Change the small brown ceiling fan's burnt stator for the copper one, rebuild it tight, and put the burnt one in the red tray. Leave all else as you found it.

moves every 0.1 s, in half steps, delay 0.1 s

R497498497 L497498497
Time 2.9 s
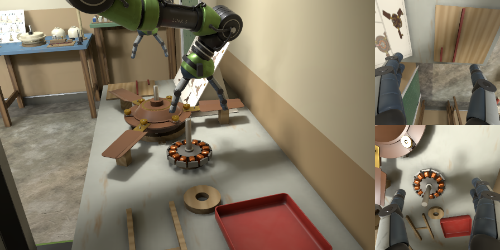C526 R508593464500600500599500511126t500425646i512574647m488574647e451510431 L461593616500600500401500489126t500575645i512426647m488426647e421515556

R497494497 L497492497
R497482497e506480503 L497482497e504480504
R497472497e506468503 L497472497e504470504
R497470497e506464503 L497470497e504464504
hold
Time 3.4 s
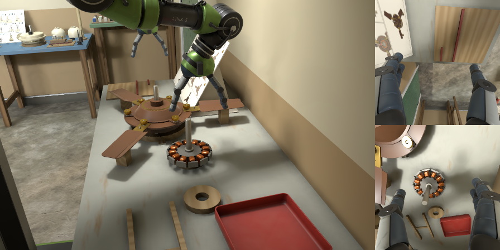C526 R508591464500600500599500511126t500425646i512574647m488574647e451507431 L461591616500600500401500489126t500575645i512426647m488426647e421512556

hold
R497496497
hold
hold
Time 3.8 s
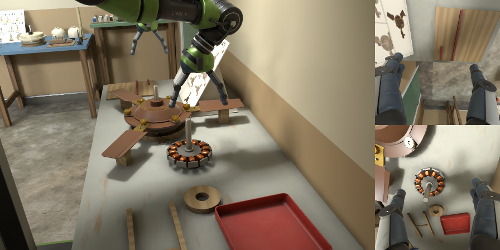C526 R508589464500600500599500511126t500425646i512574647m488574647e451506431 L461589615500600500401500489126t500575645i512426647m488426647e421511556

R498500504499510487500t500506500i500494500m500494500 L510484485510498490500t500493500i500507500m500507500
R497500508497522476500t500512500i500488500m500488500 L522470471518496481500t500488500i500512500m500512500
R483498508491532470500t500511500i500489500m500489500 L534462455525492471500t500489500i500511500m500511500
R470492503487538471500t500511499i500490499m500490499 L539456445527488467500t500489500i500511500m500511500
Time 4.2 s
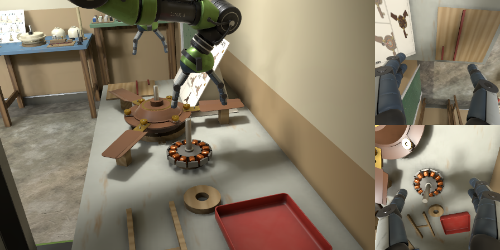C526 R509590465506600498600494505113t500434646i512564647m488564647e446511430 L464587614505600505401506488113t500566646i512436647m488436647e417516550

R453488497485542475500t500511499i500489499m500489499 L542458434526484463500t500489500i500511500m500511500
R444486492484544480500t500511500i500489500m500489500 L544458427523482463500t500489500i500511500m500511500
R440486491482548481500t500512500i500488500m500488500 L544462415518478461500t500489500i500511500m500511500
R440488491484550480500t500513500i500487500m500487500 L546462406516474461500t500489500i500511500m500511500
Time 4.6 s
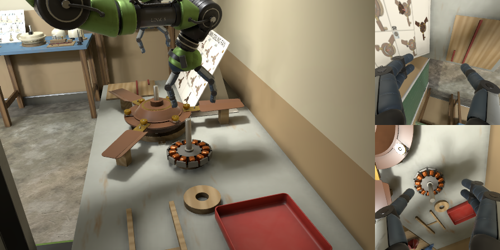C526 R503588465518598488597480484087t500447645i512551647m488551647e433519426 L471581604523595520405526483087t500553646i512449647m488449647e409524538

R441488492487554477500t500512500i500488500m500488500 L544466394509468462500t500489500i500511500m500511500
R442490494488558475500t500512500i500488500m500488500 L540466384503466462500t500489500i500511500m500511500
R444488495493560474500t500512500i500488500m500488500 L536470374496464466500t500489500i500512500m500512500
R445490496495564474500t500512500i500488500m500488500 L532476367490462468500t500488500i500512500m500512500
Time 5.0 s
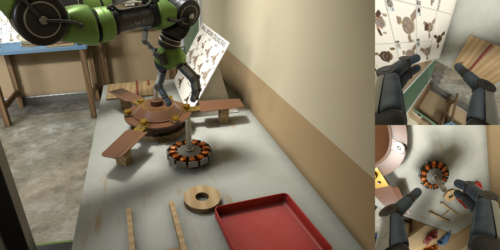C526 R494586463524593474585467459057t500463646i512536647m488536647e422525423 L478576589537588530416545470060t500539646i512462647m488462647e401528527

R446488498500566476500t500512500i500488500m500488500 L528482360484460474500t500487500i500512500m500512500
R446490498502568476500t500510497i500492498m500492498 L524488355480460478500t500494499i500504499m500504499
R448488497507568478500t500502500i500498500m500498500 L518492352475460485500t500481494i500515496m500515496
R445488496509568481500t500508498i500494499m500494499 L511498350472460490500t500496499i500503499m500503499
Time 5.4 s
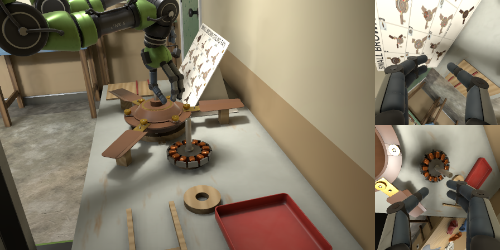C526 R486585463525590464561456434030t500477644i512524646m488524646e412528419 L483573568542585532432553450036t500526645i512473646m488473646e395530520

R446488495512568483500t500521492i500484495m500484495 L504502349469462496500t500484495i500513497m500513497
R446488495516568485500t500503500i500497500m500497500 L500504350467464503500t500506503i500498502m500498502
R446488495518568487500t500492503i500504502m500504502 L497508353467468509500
R446488495522568488500t500487505i500508503m500508503 L496510357470470514500t500509503
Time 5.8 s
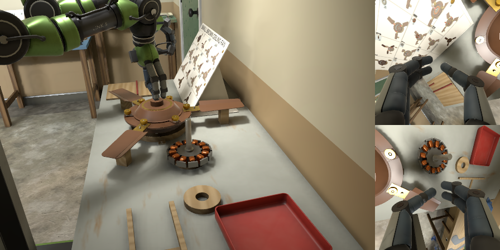C526 R478583463520590461529457414013t500486642i512516644m488516644e404530413 L484573545538588527446545429019t500518644i512481645m488481645e391531516

R449488495524566491500 L493510362471472519500
R451488494527564494500 L492510368472474523500
R451488494528560495500 L491510375474478524500
R452488492530556497500 L492510382478480526500
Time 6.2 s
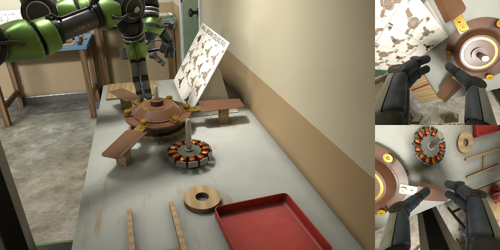C526 R470581462511594468495468405028t500477646i512522646m488522646e396531407 L483575523525595519454529416028t500524646i512478647m488478647e393531515

R454490494531552498500 L497510388479482525500
R456490494533550500500 L504508395479482522500
R459490494531546501500 L512508401479482519500
R462490494530544503500 L513508409481484518500
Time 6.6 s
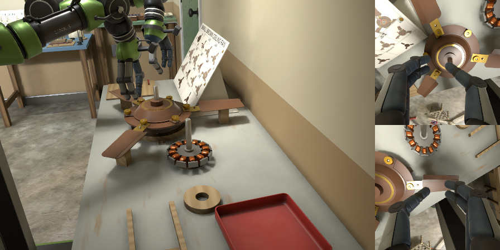C526 R463580461505598481467484407029t500476646i512522646m488522646e388531400 L483577506511599510460514409029t500524646i512478647m488478647e398530514

R465492494530540503500 L517506416484486518500
R468492494528534504500 L513506425485488516500
R475494496521524502500 L511502447490490512500
hold
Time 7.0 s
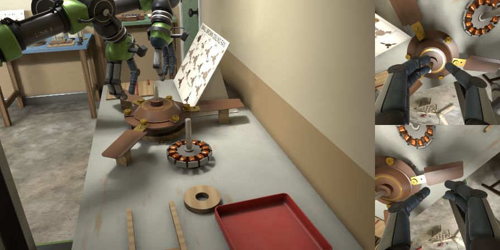C526 R458578461501600496449497414029t500476646i512522646m488522646e381530394 L485578493501600502467502406028t500524646i512478647m488478647e405528512

hold
hold
hold
hold
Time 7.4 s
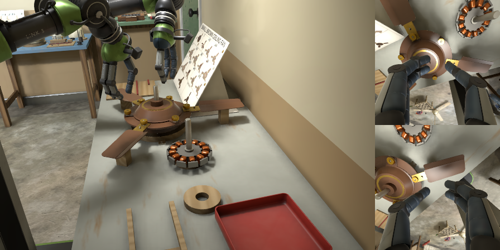C526 R457578461500600500445500416029t500476646i512522646m488522646e379530393 L486578491499600500469500405028t500524646i512478647m488478647e406528512

hold
hold
hold
R496500498 L497498500
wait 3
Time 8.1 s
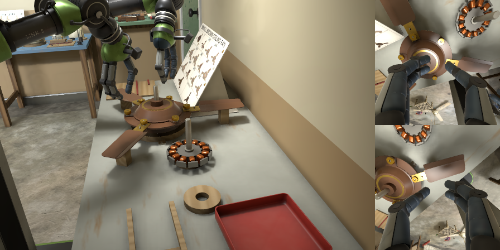C526 R457578461500600500445500416029t500476646i512522646m488522646e379530393 L486578491499600500469500405028t500524646i512478647m488478647e405528512

B500501501
B504509507
B509523519
B514537529
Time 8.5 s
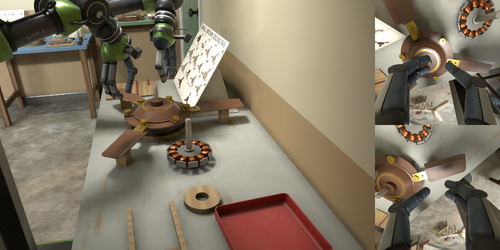C526 R457578465500600501447501415029t500476646i512522646m488522646e382530397 L486577495499600501471501404029t500524646i512478647m488478647e405528517

B515543534
B514539531
B510527521
hold
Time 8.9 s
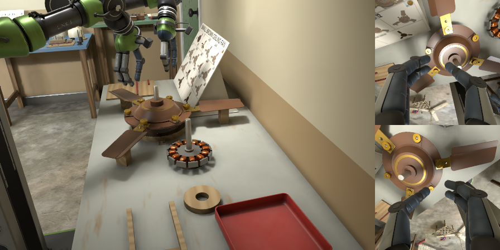C526 R461579493500600499455499411029t500476646i512522646m488522646e390530415 L486579526499600499479499402029t500524646i512478647m488478647e404528536

hold
hold
hold
hold
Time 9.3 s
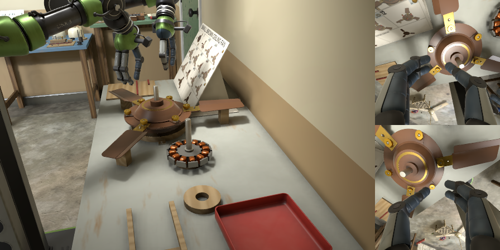C526 R459578488500600501455501411029t500476646i512522646m488522646e390530414 L485577521500600501479501402029t500524646i512478647m488478647e403528536

hold
hold
hold
hold
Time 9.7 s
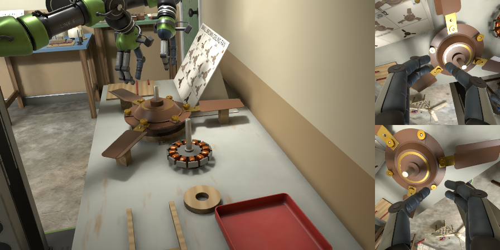C526 R460578492500600499455500411029t500476646i512522646m488522646e391530415 L486578525499600500479499402029t500524646i512478647m488478647e404528536

hold
L496498493
hold
hold
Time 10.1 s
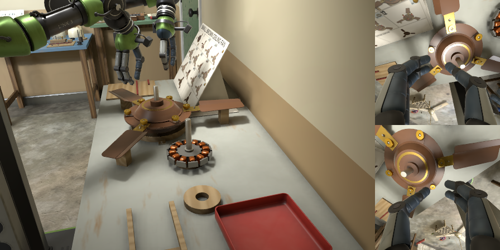C526 R460578490500600500455500411029t500476646i512522646m488522646e390530415 L485578523499600500479500402029t500524646i512478647m488478647e404528536

R492512512 L498514507500512500500
R482528522497498500500 L495530510501528499500
R467556538496496501500 L492562515504554496500
R457582554494494503500 L491588519506576495500
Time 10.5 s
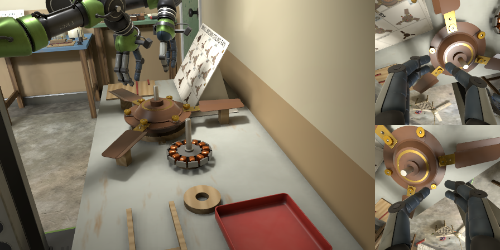C526 R458582493500600499455499411029t500476646i512522646m488522646e391530415 L485582524500600501468501405029t500524646i512478647m488478647e405528536

R452604560494492505500 L489608524506592495500
R455612558 L491614525506594497500
R467602541497496503500 L492598518504574499500
R481580523 L494574511501546499500
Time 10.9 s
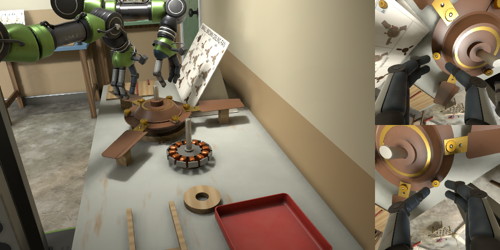C526 R452598502498600495458495409029t500476646i512522646m488522646e396531418 L485599528503600503429505430029t500524646i512478647m488478647e410526536

R491550508 L494544503
hold
R496508498
hold
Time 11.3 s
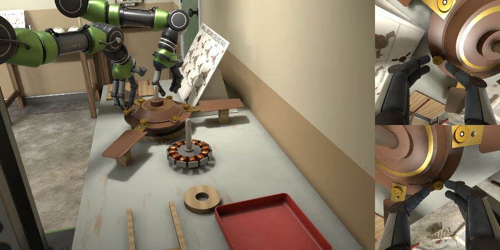C526 R451604503498600495459495409029t500476646i512522646m488522646e397531419 L484604529504600503423505437029t500524646i512478647m488478647e412526536

hold
hold
R500504500500494500500t500501500 L499504499501498499500t500499500i500501500m500501500
R499510499500492500500i500499500m500499500 L500510497501494499500
R499522499500492500500 L499522496
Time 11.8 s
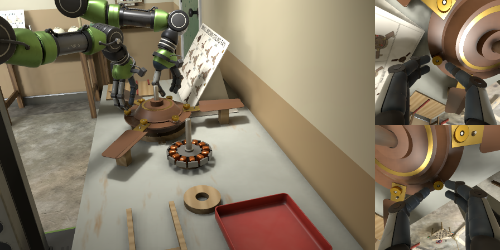C526 R451605503498600495460495409028t500477646i512522646m488522646e397531419 L484605529504600503423505437028t500523646i512478647m488478647e412526535

R499532499t500504500i500496500m500496500 L499530499t500496500i500504500m500504500
R499528499t500505500i500495500m500495500 L499528499t500495500i500505500m500505500
R499520499t500505500 Lt500495500i500505500m500505500
Rt500505500i500495500m500495500 L499508499500502500500t500495500i500505500m500505500
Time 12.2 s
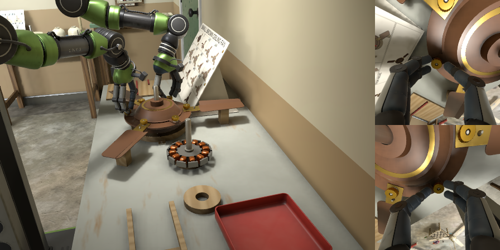C526 R451609503498600495462495408020t500481646i512518646m488518646e398531420 L484609528504600504424506435020t500519646i512482647m488482647e413525535

R499504499500504500500t500505500i500495500m500501500 L497502500500504500500t500495500i500505500m500505500
Rt500501500i500495500m500501500 L497500500500506500500t500500499i500505500m500500499
R499500499500500500500t500513494i500491496m500489496 L497500500500500500500t500493497i500505498m500506498
R497500500500468500500t500523488i500483492m500480492 L499500499500468500500t500480490i500515493m500517493
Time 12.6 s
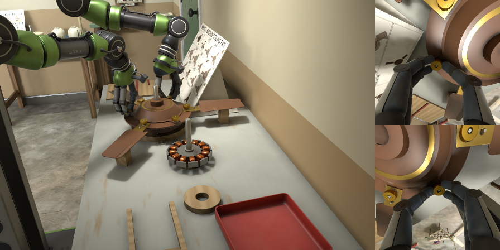C526 R451610503498600495461495408016t500484646i512515647m488518647e398531420 L484610528504600504423506436015t500517646i512486647m488484647e414525535

R496500498500434500500 L500500497500430500500t500473486i500520490m500522490
R494500500500398500500t500525486i500482491m500479491 L501498499500394500500t500473486i500520490m500522490
R493498498500370500500t500528483i500480490m500476489 L501498499500366500500t500471484i500521489m500525488
R493498498500352500500t500531481i500478489m500474488 L501498499500348500500t500469481i500523488m500527486
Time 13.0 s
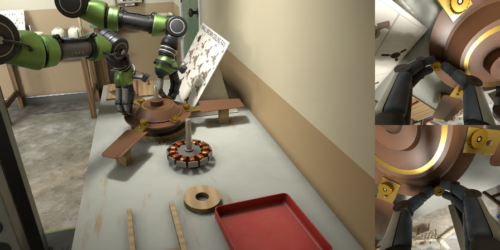C526 R451610503500600494493494400011t500486644i512513645m488515646e399531423 L484610528503600505450506414010t500514644i512488645m488485646e408527536

R494498497501342501500t500532480i500477489m500473487 L501498501500338500500t500467480i500524488m500528486
R495498494501338501500 L501498501499334499500
R495498494501336501500 L501498501499332499500
R496498493500334503500 L500498500497350497500t500479490i500515494m500518493
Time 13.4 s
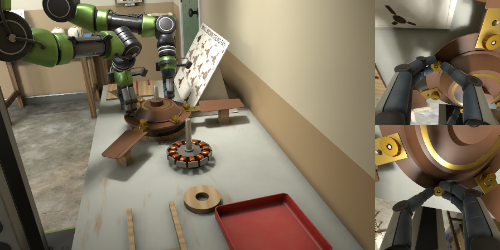C526 R450610503505600495568493427010t500486644i512512645m488514646e406531430 L485610528497600506531507405010t500514644i512489645m488486646e397530536

R499498493500334503500 L499498499499398496500t500496499i500503499m500503499
R499498493498354504500t500521490i500486494m500484493 L497496497499464496500t500501500i500499500m500499500
R500498494498402504500t500504499i500497499m500497499 L496494496500542497500t500502500i500498500m500498500
R502496496499466501500t500499500i500501500m500501500 L496490496500602500500t500503499i500497499m500497499
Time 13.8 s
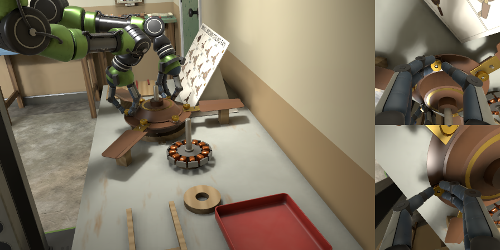C526 R450610502506600501600494501011t500486644i512512645m488515646e412530438 L485610529496600503573506432014t500517645i512486646m488484647e392531535

R500494497499542501500t500498500i500502500m500502500 L496488496500640500500i500498499
R500490500500600500500t500498500i500503500m500503500 L496488496500656500500m500498500
R499488501500638500500t500499499 L496490496497660500500
R499488501500656500500 L494496497499662501500
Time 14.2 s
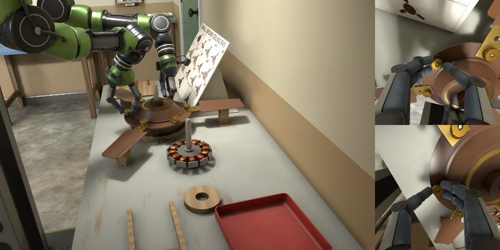C526 R450609502506600499598494483018t500481645i512515646m488517646e410531435 L485609528499600507512507401019t500519644i512484645m488481646e401529536

R499490501501660501500 L496502498499662501500t500500501i500497501m500499500
R499494501501662501500 L494506500499646501500t500499502i500502501m500504500
R501498501503662500500 L496506498498604504500
R501500501501658499500 L496504498498560504500t500497501i500504501
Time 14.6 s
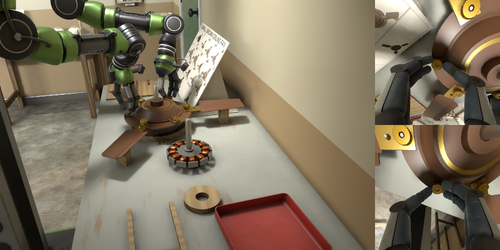C526 R451608502503600494553493415019t500481644i512516646m488518646e402532426 L484609528505600505436507424018t500519645i512484646m488482646e411526536

R500504503503646497500 Lt500495500i500504500m500504500
R500506503503634497500t500497502i500500501m500500501 Lt500498500i500501500m500501500
R500508503504604496500i500497501m500496501 L499500499500470500500t500485493i500512494m500512495
R500506503504566496500 L501502499500420500500t500473485i500523489m500522490
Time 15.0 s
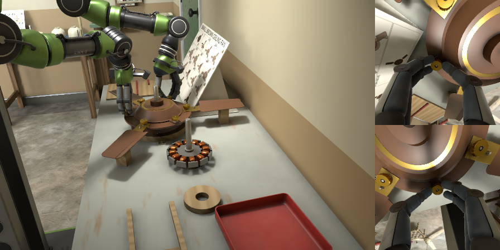C526 R451609502498600493478492403021t500479645i512516646m488519647e398531421 L484610528504600504423505436015t500517646i512485647m488484647e413525535

R500504503503534497500t500499500i500495500m500494500 L501500499500374500500t500467479i500528485m500528486
R499502501501516499500i500495500m500499500 L501498499500348500500i500526487
R497502500500482500500t500508497i500495498m500494497 L503498500500346500500t500469481m500528486
R496500501500442500500t500520493i500487494m500485494 L501498501499354499500
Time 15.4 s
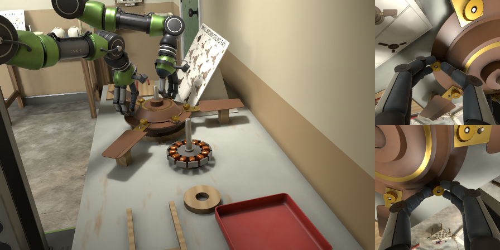C526 R451610502498600495457494410019t500478646i512513647m488516648e398531420 L485610528501600506474506404010t500514644i512488645m488485646e405528536

R496500501500406500500t500529485i500478488m500476488 L500498500499362499500
R494500503500376500500t500532481i500474486m500473486 L499498501499358499500
R494498503501356501500t500529483i500477488m500475487 L499498501499356499500t500476487i500519491m500522490
R493498501503342500500t500529483i500477488m500474487 L500498500497390497500t500491497i500507498m500508498
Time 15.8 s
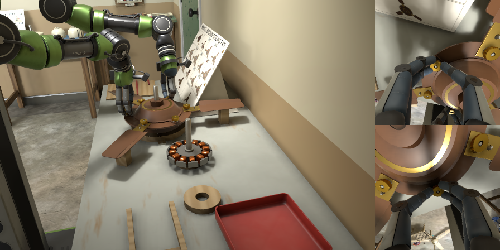C526 R451610502500600493503493400010t500484643i512510645m488513646e400531424 L485610528496600506547507412010t500514644i512489645m488485646e395530535

R493498498503336503500t500530482i500476487m500473486 L499498499499442496500t500501500i500499500m500499500
R494498497503334503500 L497494497500520497500t500502500i500498500m500498500
R494498497501334504500m500472486 L494492497500586497500t500502499i500498499m500497499
R495498494500334503500 L494488497500630500500t500501500i500498500
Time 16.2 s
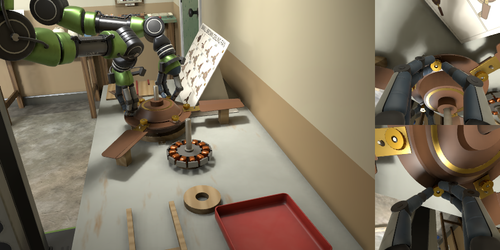C526 R450610503506600496578493438010t500485643i512510645m488513646e407531432 L485610529495600504568506427016t500517644i512486646m488483646e393531535

R496498493500342503500t500523488i500481491m500478490 L496486496499652499500m500498500
R497498494500384503500t500508497i500493498m500492498 L496488496497660500500t500500499i500499500
R497496494498442504500t500499500i500501500m500501500 L496494496499662501500
R497494497499522501500t500498500i500502500m500502500 L496502498499662501500t500499499
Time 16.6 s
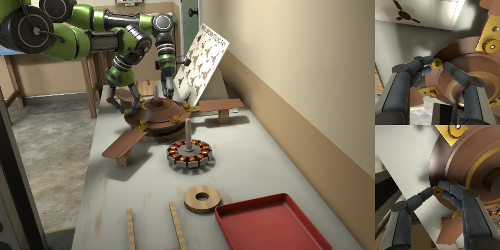C526 R450610502506600501599494509012t500483643i512511646m488514646e412530439 L485608529501600507497507400019t500519644i512484646m488481646e403528536

R499490499499588501500t500498499i500502499m500503499 L496506498500654503500t500499502i500503501m500502501
R499488499500632500500 L494506497498616504500t500504502m500503501
R499486501500652500500t500499500m500501500 L494504497498572504500i500504500m500504500
R499490501500660500500 L496502498500534503500i500501500m500505500
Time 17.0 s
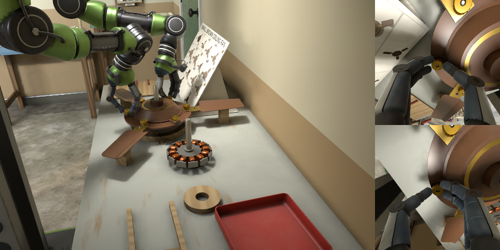C526 R450609502506600498595494470018t500480643i512514645m488517646e408531433 L484609529504600504429506429019t500520645i512486647m488483647e413525536

R498492504503664500500t500501500 L496502498501508501500m500505500
R500496503503666500500t500502500i500501500 L499502499500458500500t500494498i500506498m500505498
R500498503504664499500t500501501i500505501m500502500 L500502497500408500500t500480492i500517493m500515493
R501502504504654499500 L500500497500374500500t500469483i500526487m500524487
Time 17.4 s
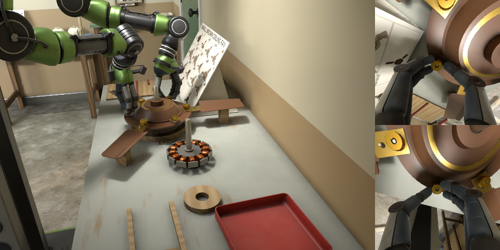C526 R451608502502600493540493409017t500481643i512514645m488517646e401532425 L485610528504600504429506429014t500518644i512487646m488485646e412526536

R501504504504642499500 L500498497500364500500t500469482i500526486m500526486
R501506504506616497500t500497502i500497501m500496501 L500498497500360500500m500527486
R501506504504580496500t500497501m500496500 L500498497499350499500
R500504506504544496500i500496500m500495500 L500498500499340499500
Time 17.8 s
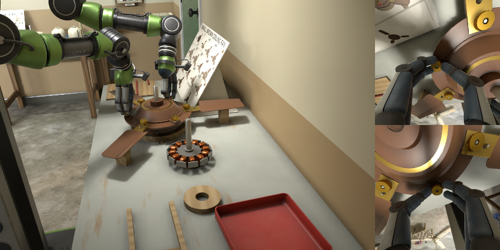C526 R451609502497600493470493405021t500479645i512517647m488517647e398531420 L485610528500600507491507401010t500515643i512490645m488486646e402529536

R498502504503520497500i500495500m500494500 L500498500499334499500
R499500501501494499500t500501500i500499500m500499500 L501498499497354497500t500483492i500514493m500516493
R497500500500454500500t500509497i500493497m500493497 L500498497496402496500t500498500i500501500m500502500
R499500501500418500500t500521492i500484493m500484493 L499498496496450496500t500501500i500499500m500499500
